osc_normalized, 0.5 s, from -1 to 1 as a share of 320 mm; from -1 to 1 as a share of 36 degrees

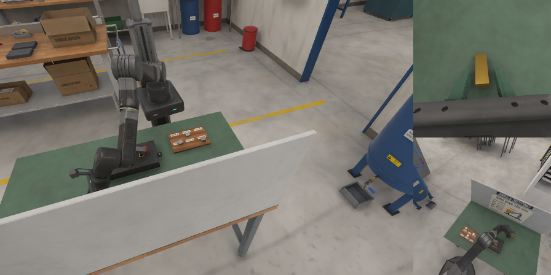R 669 -462 40, 6 -57 -82, -99 -11 0, 40. Base. Camera 1233 -199 816, -63 29 -72, 42 91 -1

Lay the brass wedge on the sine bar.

[0.004, -0.019, -0.052, 0.000, 0.000, 0.000, 0.28, 0.000, 0.000, 0.000]
